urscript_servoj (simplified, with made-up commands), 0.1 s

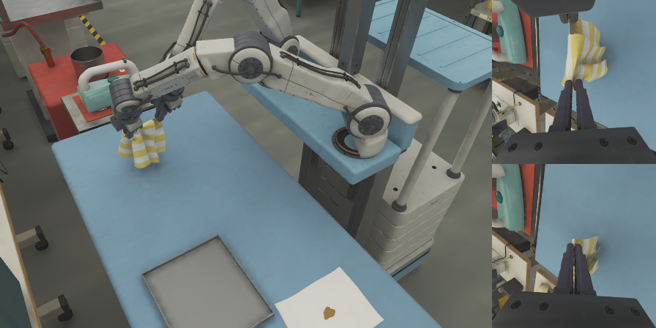R joints -10 22 121 -45 44 32, 663 -240 996, 12 -48 -87, -21 84 -50, 2. L joints -29 55 59 35 57 23, 769 -217 998, -4 -52 -85, -20 84 -51, 6. Torso joints 731. Camera 969 711 1745, -39 -60 -70, -84 54 0
right: servoj([-0.1733, 0.3924, 2.1149, -0.7923, 0.7701, 0.5530])
right: rq_move(248)
left: servoj([-0.5017, 0.9587, 1.0315, 0.6097, 0.9986, 0.3938])
left: rq_move(235)
set_torso([0.731])

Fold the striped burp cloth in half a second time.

right: servoj([-0.1734, 0.3925, 2.1149, -0.7915, 0.7714, 0.5528])
right: rq_move(255)
left: servoj([-0.5018, 0.9581, 1.0323, 0.6091, 0.9969, 0.3942])
left: rq_move(232)
